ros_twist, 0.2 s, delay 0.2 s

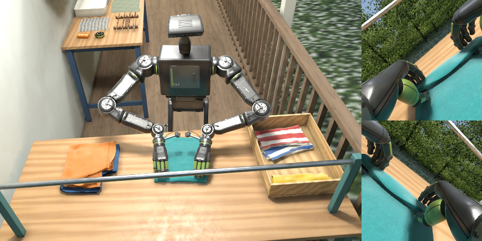R 530 -84 827, 49 10 -87, 85 16 49, 27, tips 15 27 124, 21 69 125, 4 68 125, -12 66 122, -28 68 110. L 528 77 828, 48 -10 -87, -86 16 -49, 28, tips 15 -26 124, 21 -70 125, 4 -68 125, -13 -69 122, -28 -70 109. Base. Camera 1587 90 2119, -75 -6 -66, -6 100 -3

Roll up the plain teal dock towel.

right_twist: {linear: {x: -0.016, y: 0.000, z: 0.010}, angular: {x: -0.02, y: 0.39, z: 0.00}}
right_gripper: {position: 0.029}
right_thumb: {thumb_x: 0.000, thumb_y: 0.007, thumb_z: 0.005}
right_index: {index_x: 0.000, index_y: 0.000, index_z: 0.000}
right_middle: {middle_x: 0.000, middle_y: 0.000, middle_z: 0.000}
right_ring: {ring_x: 0.000, ring_y: 0.000, ring_z: 0.000}
right_little: {little_x: 0.000, little_y: 0.000, little_z: 0.000}
left_twist: {linear: {x: -0.016, y: 0.004, z: 0.007}, angular: {x: 0.04, y: 0.43, z: 0.01}}
left_gripper: {position: 0.030}
left_thumb: {thumb_x: 0.000, thumb_y: 0.000, thumb_z: 0.000}
left_index: {index_x: -0.003, index_y: -0.003, index_z: 0.002}
left_middle: {middle_x: 0.000, middle_y: 0.000, middle_z: 0.000}
left_ring: {ring_x: 0.000, ring_y: 0.010, ring_z: 0.000}
left_little: {little_x: -0.001, little_y: 0.006, little_z: -0.001}
cmd_vel: {linear: {x: 0.000, y: 0.000}, angular: {z: 0.00}}
